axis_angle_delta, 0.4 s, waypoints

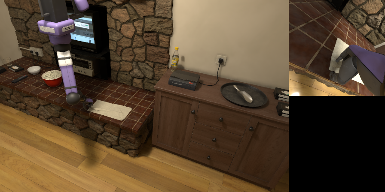R 178 26 35, -7 1 -100, 99 -9 -7, 20, tips 15 20 121, 15 74 123, 6 36 87, -8 32 78, -18 33 70. Base. Camera -982 -1120 1241, 75 35 -56, 44 -90 3

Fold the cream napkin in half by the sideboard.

position: 1.9 2.9 7.3; rotation: 0.02 0.23 0.97 8.3; gripper: 2.0; thumb: 0.0 0.0 0.0; index: 0.0 0.0 0.0; middle: 0.0 0.0 -0.1; ring: 0.0 0.0 0.0; little: 0.0 0.0 -0.1
